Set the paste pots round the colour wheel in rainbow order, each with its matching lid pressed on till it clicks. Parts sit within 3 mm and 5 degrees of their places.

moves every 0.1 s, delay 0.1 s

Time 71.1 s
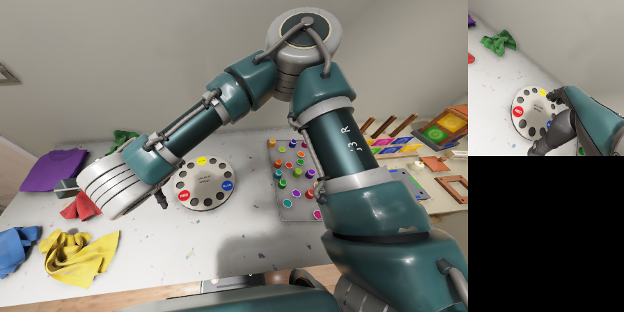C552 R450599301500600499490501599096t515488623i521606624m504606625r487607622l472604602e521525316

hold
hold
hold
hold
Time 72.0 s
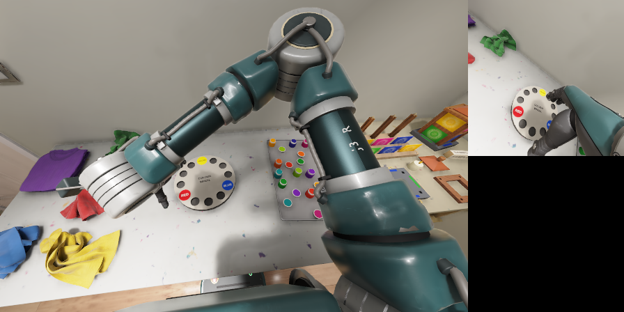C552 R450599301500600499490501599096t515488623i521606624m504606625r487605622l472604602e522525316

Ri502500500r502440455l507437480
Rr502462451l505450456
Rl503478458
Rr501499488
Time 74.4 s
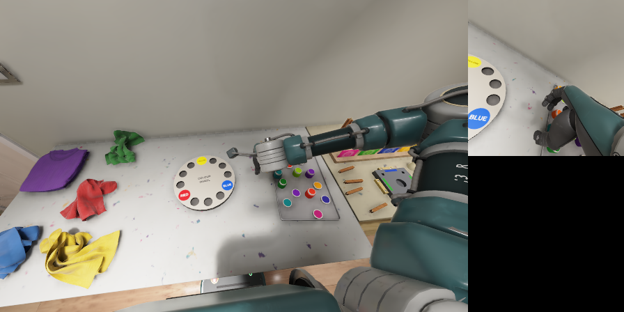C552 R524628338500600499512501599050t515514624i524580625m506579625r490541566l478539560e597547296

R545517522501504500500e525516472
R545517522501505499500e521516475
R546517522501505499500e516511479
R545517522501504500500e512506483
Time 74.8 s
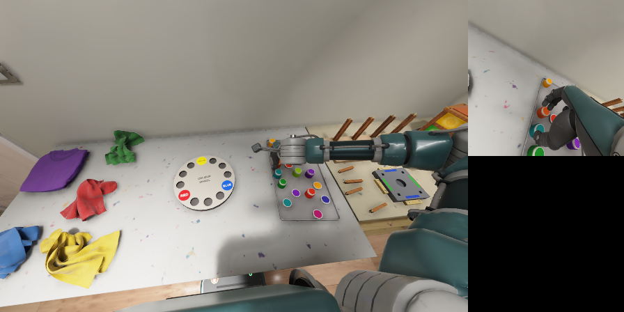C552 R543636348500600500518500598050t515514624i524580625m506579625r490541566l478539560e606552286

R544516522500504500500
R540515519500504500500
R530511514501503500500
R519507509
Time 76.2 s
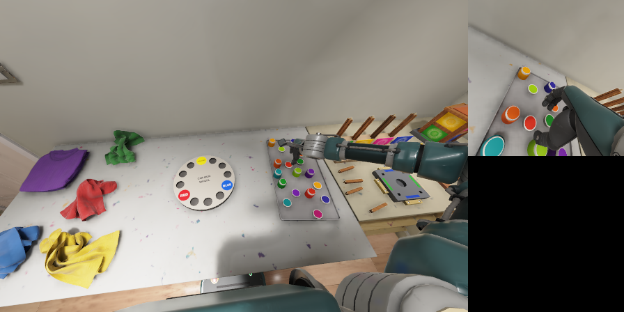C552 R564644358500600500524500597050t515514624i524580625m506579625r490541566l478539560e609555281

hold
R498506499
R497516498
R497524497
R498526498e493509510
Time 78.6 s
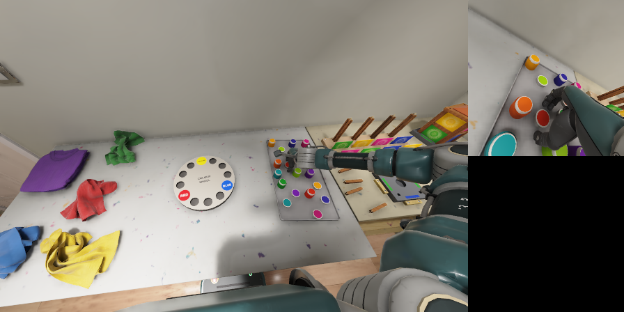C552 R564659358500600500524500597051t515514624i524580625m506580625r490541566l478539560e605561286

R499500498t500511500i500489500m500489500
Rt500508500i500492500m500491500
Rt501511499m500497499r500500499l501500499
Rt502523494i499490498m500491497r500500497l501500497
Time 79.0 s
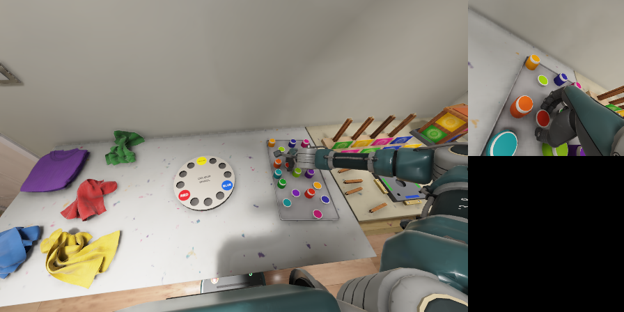C552 R563659358500600500524500597035t515521625i524571625m506570625r490541566l479539560e605561286

Rt503536487i498484495m499485494
Rt503534487i498481494m499483494r500500497
Rt503534487i497480494m499483494r500500497l500500498
Rt503529490i498482495m500485495l501500498
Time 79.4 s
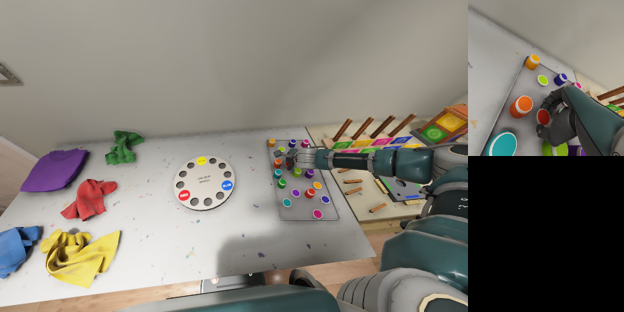C552 R563660358500600500524500597028t515526624i524570625m505569624r490540562l479539556e605561286

Rt502524492i498485496m501489496r500500497l501501498
Rt502522493i499488497m501490497r500500497l500501498
Rt502519494i498490497m500492497l500500498
R499495499t502517495r500501497l500500498
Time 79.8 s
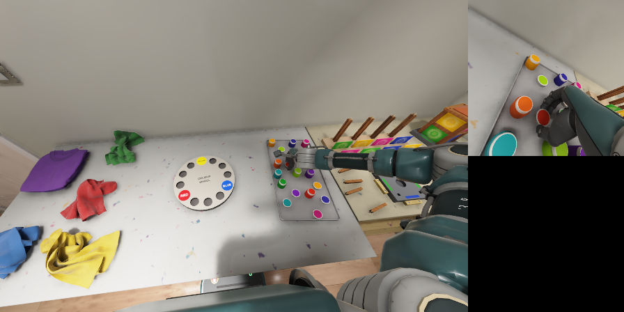C552 R563660358500600500524500597029t515526624i524570625m506569625r491540559l479540554e605561286

R499488499t502516496i498490498m500492498l500501498
R499476499t502518495i498489497m500492497
R499464498t502521494i498488497m500491497r499501499l500501499
R502458492l500501499
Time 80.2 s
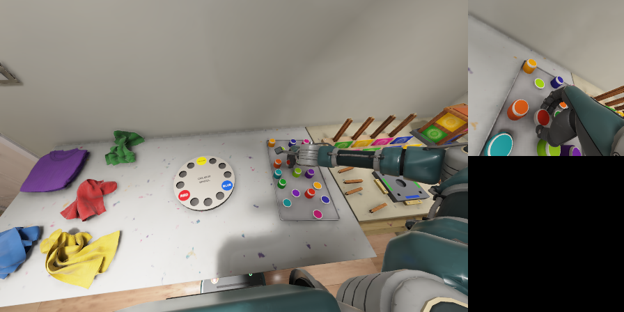C552 R563650357500600500524500597029t515525624i523570625m506569625r490541557l479541552e608557283

R506461482500499500500t502523493i499487497m500490497r499501499
R511471470500498500500t502524493r500501499
R514484461500497500500
R516494456499497500500t502523493m500490496
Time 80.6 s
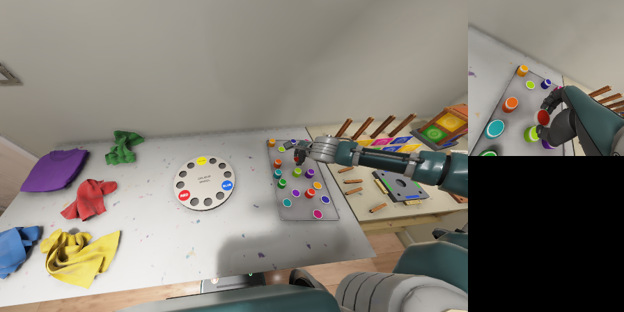C552 R569638344500600501521500598029t515526624i524570625m506569625r490542556l478542551e616555267

R517498454499497500500t501521494r500501500
R516499455500497499500t501520495i498488497m500491497
R516500456t501519495
R514500462500498500500i498489497m500492497
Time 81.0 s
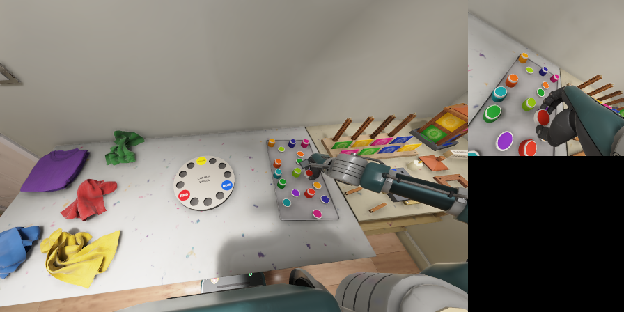C552 R575637328501600501518499598029t515525624i524569625m506568625r490543556l478542551e621556245

R510500472t501519495i498490497
R505500484t501518495
R501500493i499490498m500493498
Rt502519495
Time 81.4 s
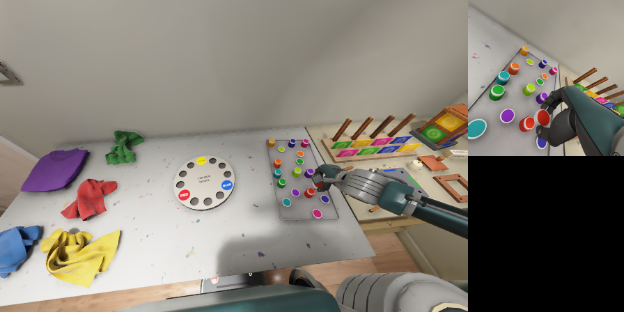C552 R578637320500600500517499599029t515525624i524570625m506569625r490543556l478542551e621556235

Rt502520494m500492497
hold
Rt502518495
R499500500
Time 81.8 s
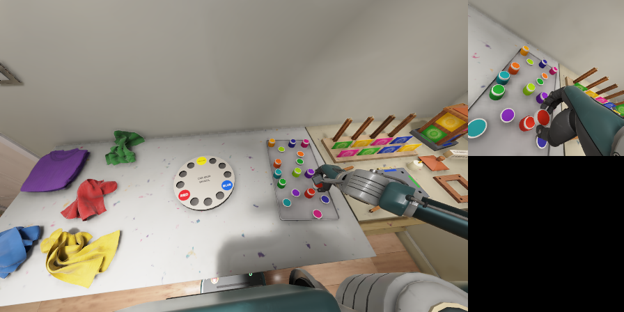C552 R578637320500600500517500599029t515525624i524570625m506569625r490543556l478542551e621556235

R499500501
hold
hold
hold
R499508498501499501500
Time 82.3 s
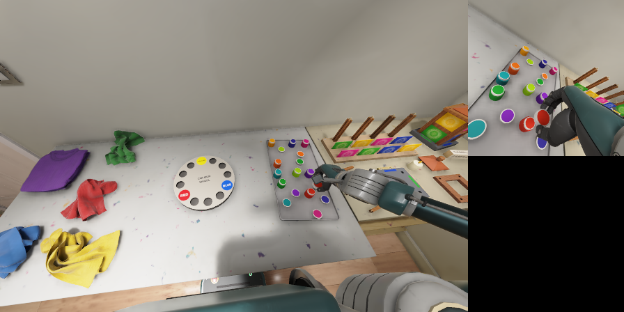C552 R578637321500600500517500599029t515525624i524570625m506569625r490543556l478542551e621556235

R499518498502500501500
R499525498503500501500
R498525498503500502500
R498519498
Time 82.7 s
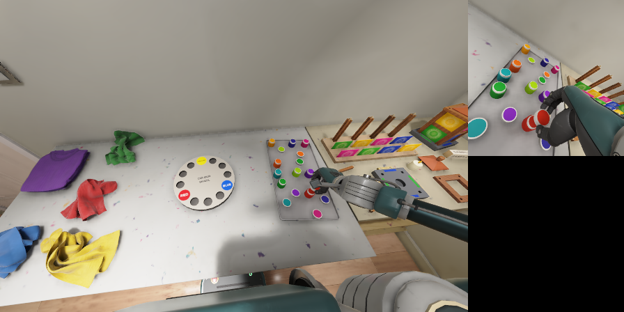C552 R578647320498600504517497599029t515525624i524570625m506569625r490543556l478542551e621556239

R499513498e501499510
R499509499501500500500e500498509
R499508499e500499507
hold
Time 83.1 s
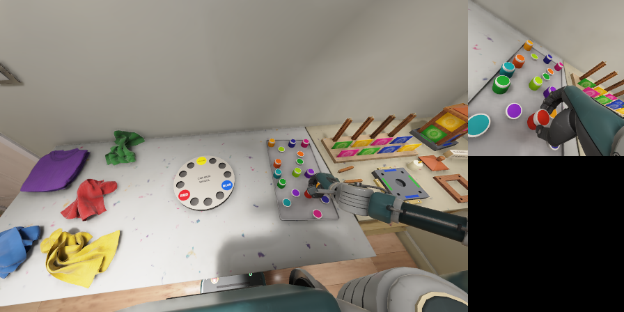C552 R578651320497600505517496599029t515525624i524570625m506569625r490543556l478542551e621556243

hold
Rt501518495i498489497
hold
Rt500514497i498491498m500494498
Rt500505499i500497499m500498499
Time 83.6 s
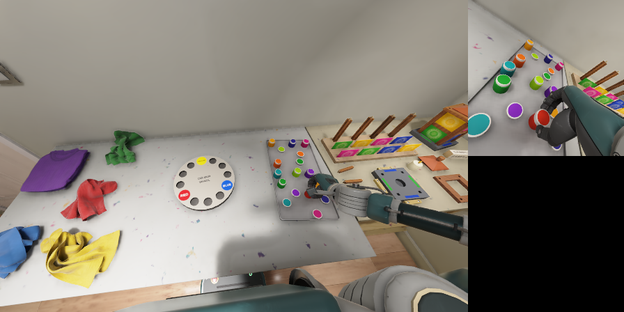C552 R578652320497600505517496599029t515525624i524570625m506569624r490543556l478542551e621556243

R499499499t500499500i501501500m500501500
R499500499499500499500i501502500m500501500
R499502500498500499500t500499500i500502500m500502500
R499506501497500498500t500498500i500502500m500502500
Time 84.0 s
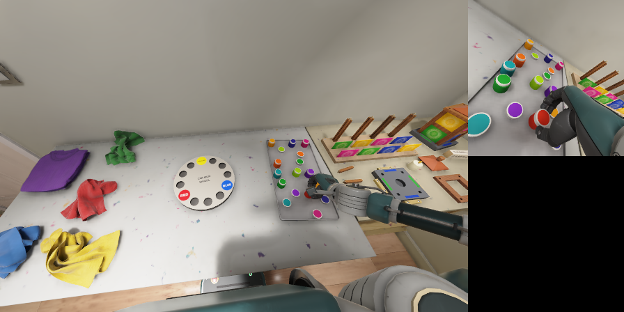C552 R578652320498600503517497599033t515523624i525572625m506570624r490543556l478542551e621556244

R500508501497500497500t500494500i500505500m500506500r500499501l500499501
R499506500498500498500r500500503
Ri499503500m500503501r500498506l501498505
Rt500499500r500499503l500499503
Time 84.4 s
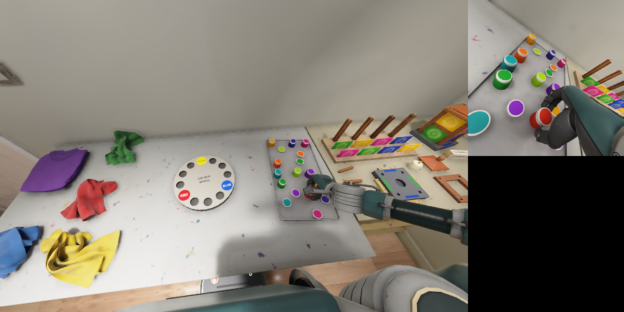C552 R578655320500600500517500599043t515518624i524576625m506576625r490542559l478541553e620556247

Rr500497504l501499506
Rt500504500i500497500m501498500r500499505l500499505
R499501500t500505500i500492500m501495500
R498502500i500493500m500495500
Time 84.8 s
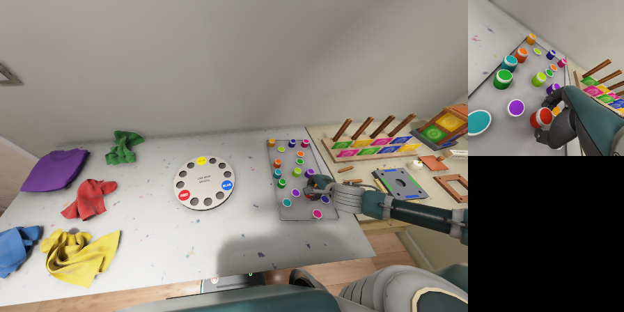C552 R578655320500600500517500599038t515520624i524573625m506574625r490540565l478539559e620556248

Rt500504500i500495500m500495500
Rt500504500i500496500m500495500
Rt500499500i500499500m500499500
R500498499t501513497i499493498m500494498r500500499l501500499
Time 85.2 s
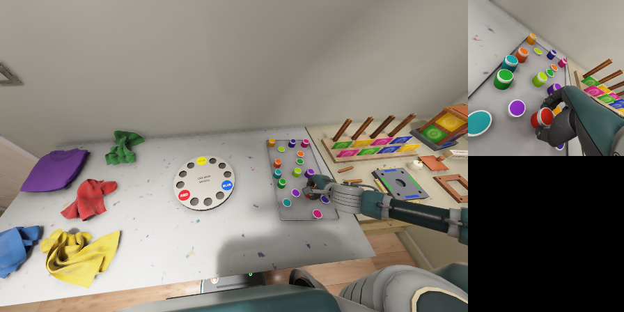C552 R578655320500600500517500599031t515522624i524569626m506569626r490540566l478539560e620557248

R500491499t502527492i498487496m499489495r500500497l501500497
R499480499t504535487i498483494m499485493
R498465498500499500500t504532488r500500497l501500497
R495455498t504532488i498482494m500485494r500500497l501501497
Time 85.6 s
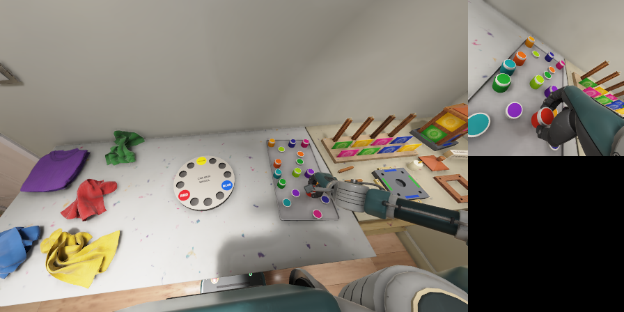C552 R578647320500600500516500599027t515525624i524568625m506567624r490540563l479539557e621555242

R481457500500496500500t504531489i498482495m500485495
R464468502500493500500t503529490i498484495m500486495r500500497l500500498
R451483504500492500500t503525492i498485496m500488496r500500497l500500498
R446494505499493500500t503521494i498488497m500490497l500500498
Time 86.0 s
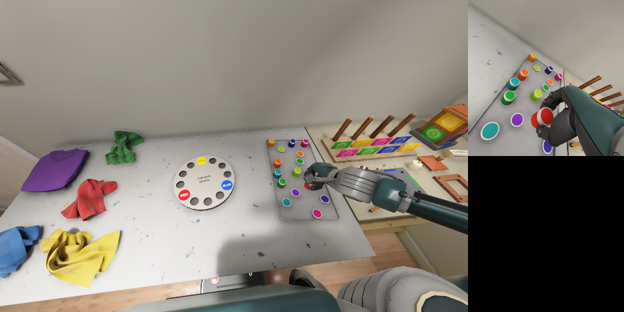C552 R562633321500600500507500600027t515525624i524568625m507567625r491540559l479540553e621555244

R444501505499493500500t502518495i498490497m499492497r500501498l500501498
R444502504500492500500t502515496i498491498m499493498
R444502503501492500500t502514497i499492498r499501499l500501499e481507557
R444501503500493500500i499491498m500494498r499501499l500501499
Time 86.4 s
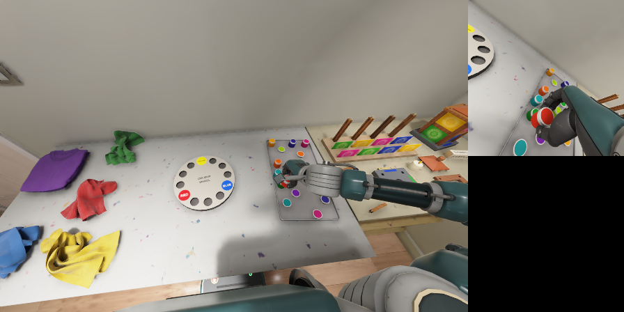C552 R539634323500600500496500600028t515524624i524568625m506567625r490541557l479541552e615559268

R444501504500493500500t502516496i499490498m500493498
R444502503500492500500t502517495m500493497r500501499l500501499
R445502503500492500500r500502499e463509549
R445501504500492500500t502517496e460507546
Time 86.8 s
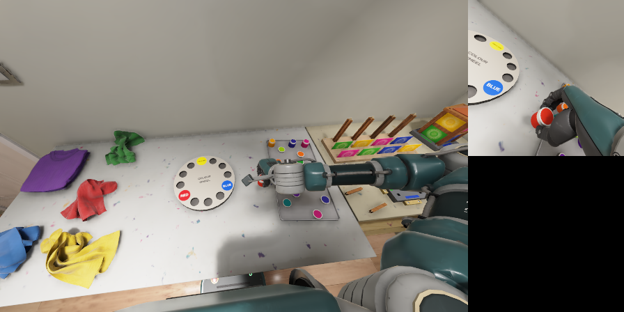C552 R516635325501600500485500599028t515524624i524568626m506567625r490543556l478542551e602563291

R445501504501492500500t502518496i498490497e458508541
R445501503501493500500t502519495i498489497m500492497e456508537
R445502503500493501500t502520495e453508532
R444502503500493501500t502519495e454507528
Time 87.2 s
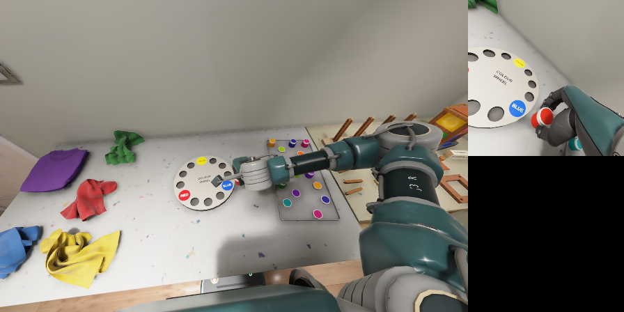C552 R496636327500600500475500597028t515524624i524567626m506567625r490543556l478542551e582566308

R445502503500492500500e453506524
R445501503500492500500e453506520
R445501504500492500500e453506516
R445501503500492500500e453505513
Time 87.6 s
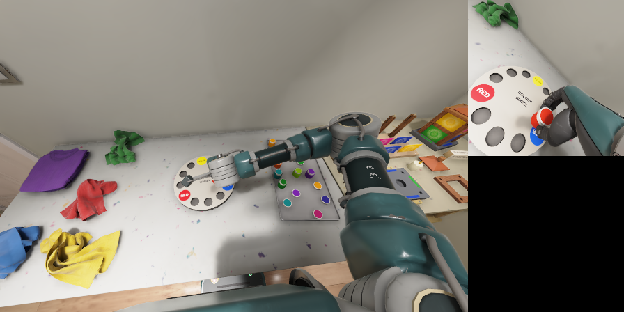C552 R472637328501600500464501593028t515524624i524567626m506567625r490543556l478542551e562568317

R444501503501493501500e453505510
R445501503501493501500e453504507
R446502503500492500500e454503504
R449502503500493500500e456504501
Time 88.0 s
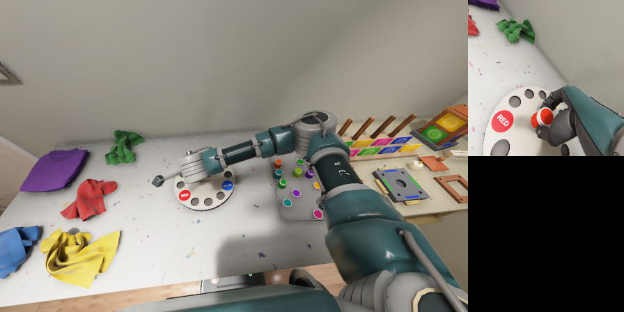C552 R449638330501600500454501589028t515524624i524567626m506567625r490543556l478542551e542570321

R460501502501495501500t502518495m500493498e466504499
R474500501501497501500e478501499
R488499500e491499500
R496499500500499500500e498500500
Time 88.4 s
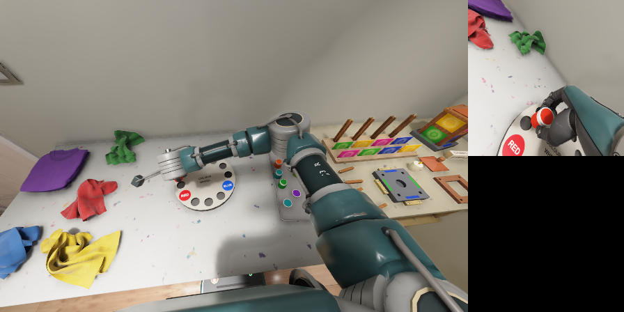C552 R437638331500600500450500586028t515524624i524567626m506567625r490543556l478542551e531570321

hold
R500500499
Ri499490497
hold
hold
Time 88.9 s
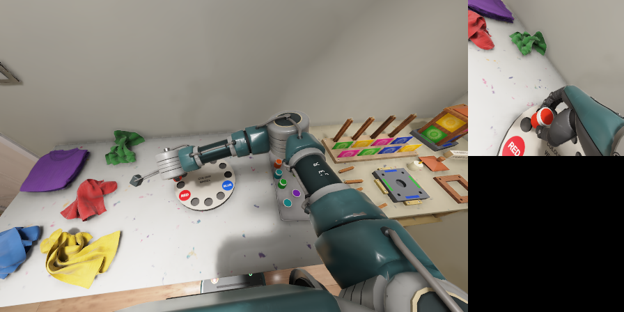C552 R437638331500600500449500586028t515524624i524567625m506567625r490543556l478542551e531570321

R501500498
hold
R500500499
hold
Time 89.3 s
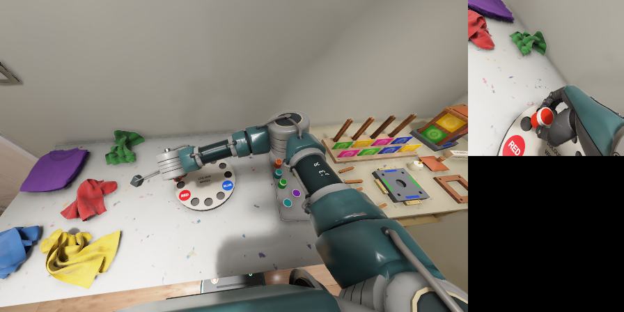C552 R437638331500600500449500586028t515524624i524568625m506567625r490543556l478542551e531570321

hold
R498510498
R498521497
R498528497
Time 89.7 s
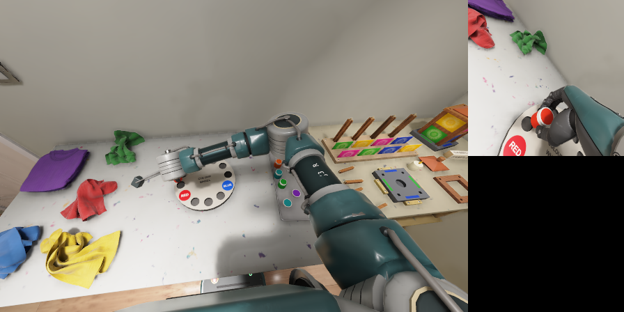C552 R437644331500600500449500586028t515524624i524568625m506567625r490543556l478542551e531573320

R499528498
R499522498e496510497
R500515499
R500510500
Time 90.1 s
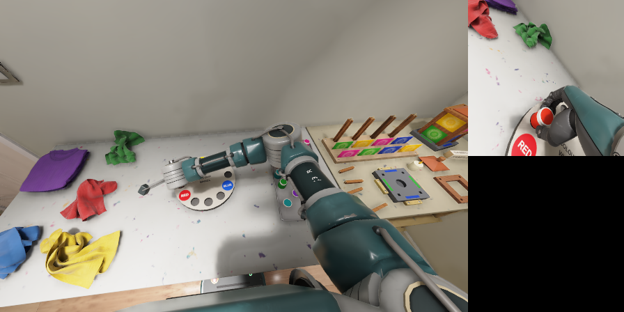C552 R437652330500600500449500586028t515524624i524568625m506567625r490543556l478542551e529578318

R500509499
R499505499
hold
hold
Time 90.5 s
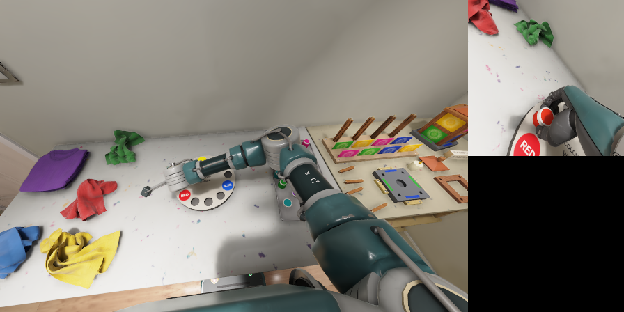C552 R437654330500600500449500586028t515524624i524567625m506567625r490543556l478542551e529580318

R500499499t502515496i498492498m500494498
R500498499t501505499i499497499m500498499
Rt500499500i500501500m500501500
Rt500499500
R499498499t500498500i500502500m500502500
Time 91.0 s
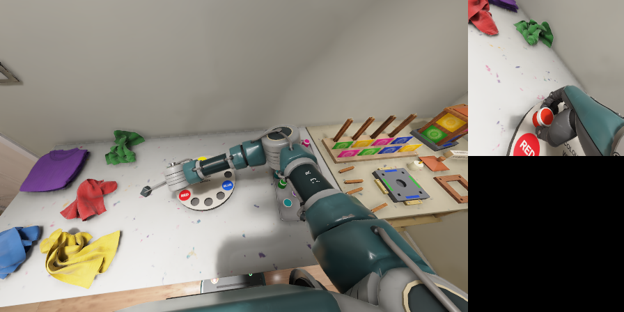C552 R437654330500600500449500586031t515522624i524569625m507568625r490543556l478542551e529580318

R499495499t500498500i500502500m500503500
R500484499500500501500t500495500i500506500m500507500r500499501l500499501
R501474498t500495500i500506500m500507500r500499502
R504478493499500502500i500505500r500498506l501498505
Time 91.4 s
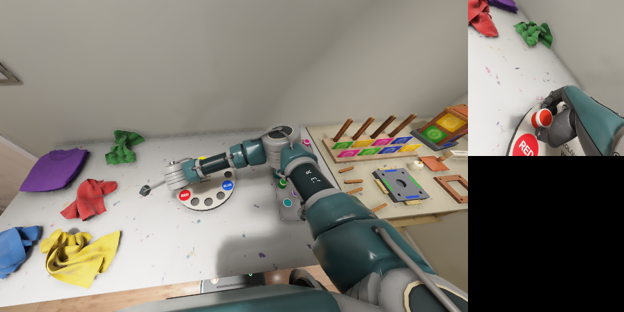C552 R437649330499600500449500586039t515519624i524573625m507573625r490543556l478541551e531577319

R508489487498500502500t500499500r500499504l501499504e512495502
R510500485498500502500r500499507l501499506e511501500
R509506487499500502500r500499505e510504499
R505511491l500499504
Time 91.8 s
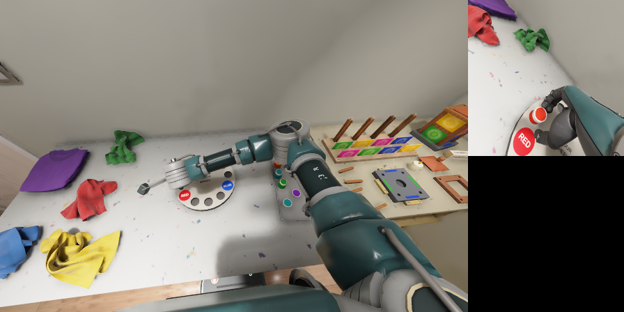C552 R440646326496600498449500586044t515517624i524576625m507577625r490541563l479540557e535577319

R501512495
R500514496r500500501
R501517495
R502520494i500501500
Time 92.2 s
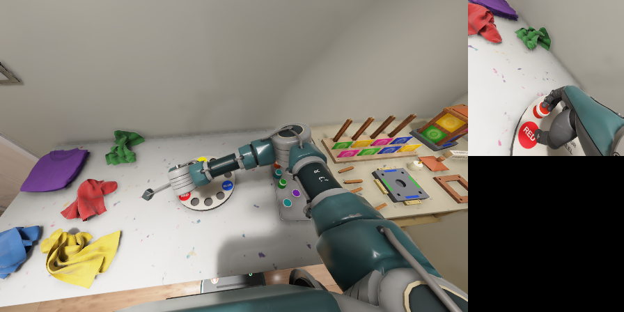C552 R440649325494600500449497586044t515517624i524576625m506576624r490540566l478539560e535580319

R502523494m500501502
Ri500501501
Rm500502503
hold
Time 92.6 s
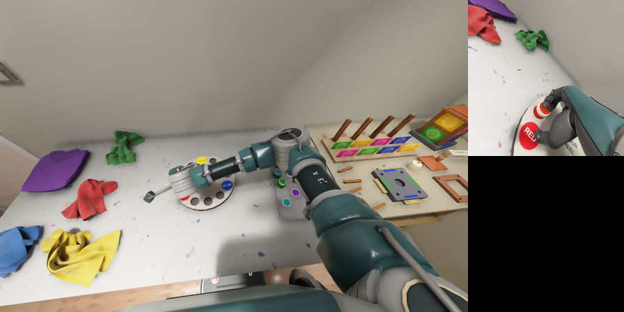C552 R439650325492600502449494586044t515517624i523576624m506576623r490540566l478539560e535581319

Rm501502504
R503520495t500499500i500503502m501504504
R502507498e499495502
R501494500i501504502m501505504
